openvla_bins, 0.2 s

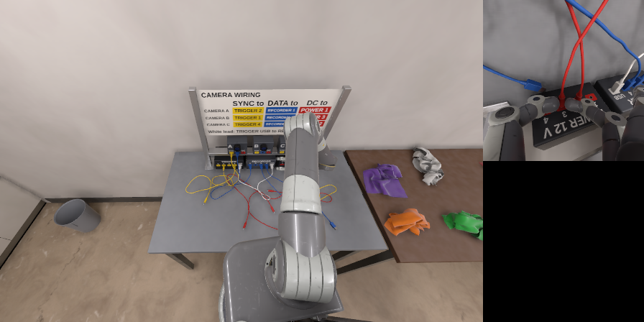R 333 41 1162, -31 13 94, -94 -18 -29, 8, tips 0 -19 158, 30 123 159, 0 12 160, -30 126 156. Base. Camera 988, 0 -62 -79

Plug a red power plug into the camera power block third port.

129 126 117 126 138 115 38 128 125 128 128 130 126 128 134 128 128 127 129 128 128 128
